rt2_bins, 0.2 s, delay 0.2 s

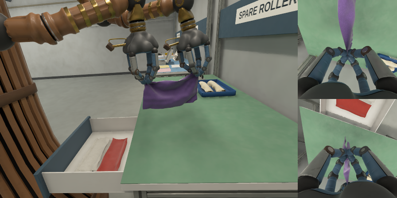R 595 -8 1047, 6 4 -100, 44 89 6, 3, tips 0 -12 175, 10 -1 174, 2 11 175, -13 -1 176. L 820 68 1049, 23 -3 -97, -87 45 -22, 2, tips 0 14 175, 13 -1 175, 0 -8 173, -10 1 174. Base. Camera 660 -610 1186, -9 93 -34, 100 7 -7

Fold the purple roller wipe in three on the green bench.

0 132 134 128 129 127 120 255 128 128 128 128 128 128 128 128 128 128 128 128 133 127 129 128 127 122 255 128 128 128 128 128 128 128 128 128 128 128 128 128 128 128
